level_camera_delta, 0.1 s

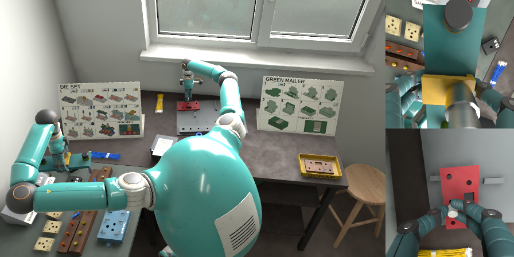R -17 1164 1465, 0 100 0, 5 0 -100, 5, tips 0 -10 145, 12 9 145, -12 15 147. L -512 990 828, 0 100 1, -14 -1 99, 65, tips 0 41 145, 12 -41 146, -12 -41 146. Base. Camera 1979, 1 69 72, 100 -1 0

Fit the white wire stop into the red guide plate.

R501500500500500500495t500509496i500497499m500490496 L501495500500500500485t500453481i500540489m500541487 B500500500
